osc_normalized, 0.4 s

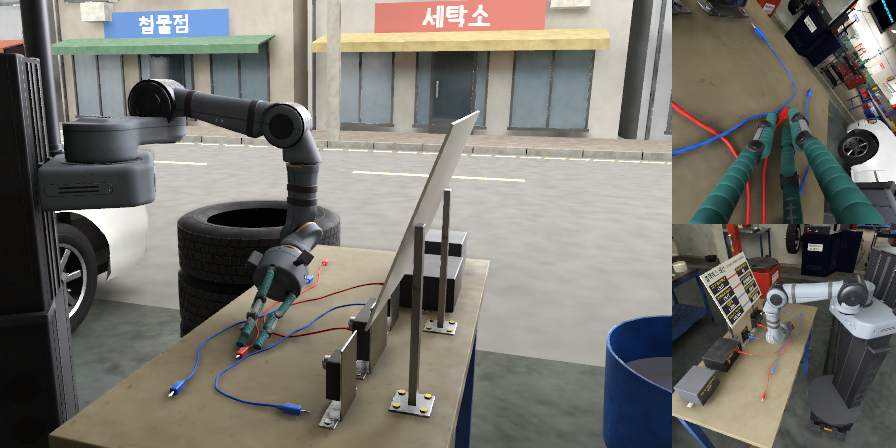R 301 -272 22, -51 -75 -42, -24 -34 91, 23. Base. Camera 153 -1252 461, 29 93 -23, 95 -30 1

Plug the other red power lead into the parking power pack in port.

[-0.038, -0.059, 0.005, 0.002, -0.002, 0.001, 0.99, 0.001, 0.002, 0.001]
